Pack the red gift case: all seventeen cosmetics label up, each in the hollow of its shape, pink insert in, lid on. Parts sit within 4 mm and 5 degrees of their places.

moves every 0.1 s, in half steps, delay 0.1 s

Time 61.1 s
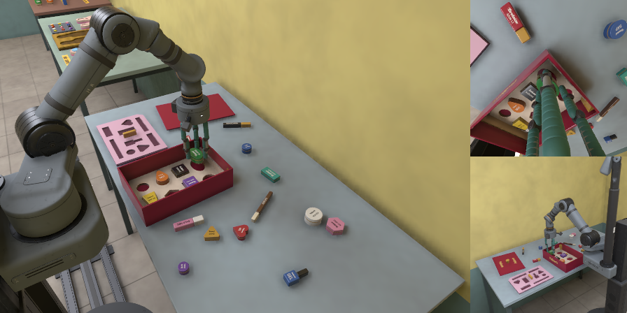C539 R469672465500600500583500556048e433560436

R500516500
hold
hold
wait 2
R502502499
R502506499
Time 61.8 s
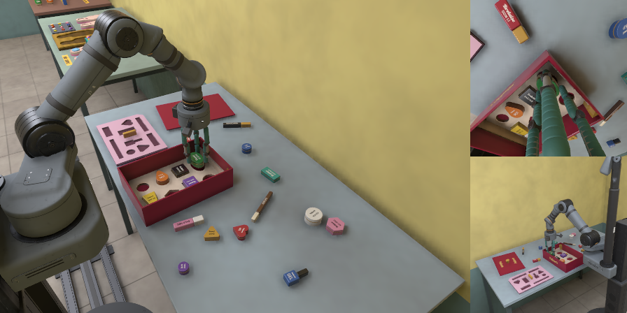C539 R470675465500600500583500556048e434563437

R501508498
R501508498
R501508498
R502508499
R500510500
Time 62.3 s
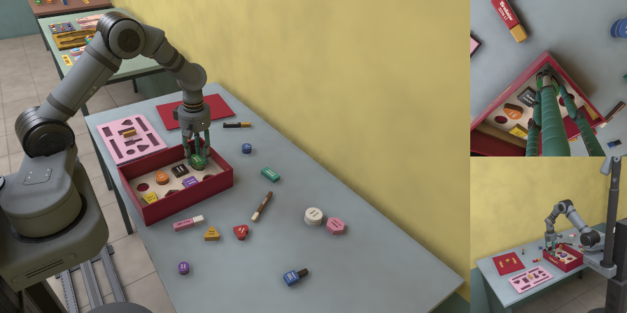C539 R470677465500600500583500556048e435564437

R500510500
R500510500
R500508500
R500506500
hold
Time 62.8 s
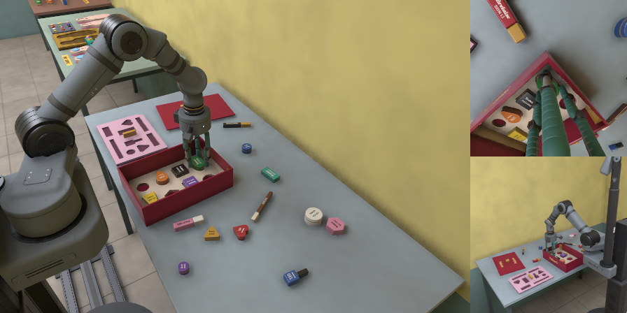C539 R470679465500600500583500556048e436565438

hold
R500500500500500500510
hold
hold
hold
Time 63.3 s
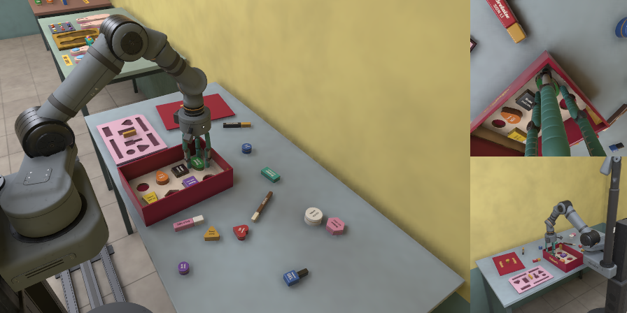C539 R470680465500600500583500556057e436565438

R500498500
R500486500
R500472500
R500456500
R502444499
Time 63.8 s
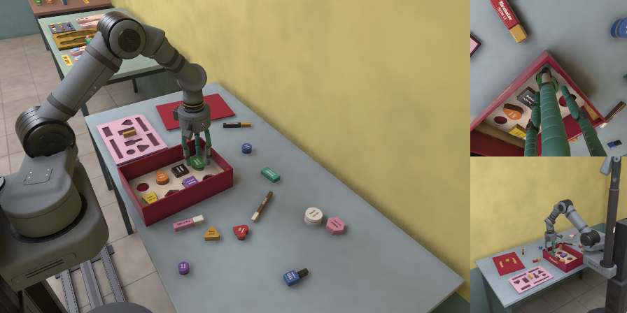C539 R470676465500600500583500556058e436564437

R507428496500502500500e479470479
R516420491500506500500
R539434476500514500500
R567460459500526500500
R593484442500540500500
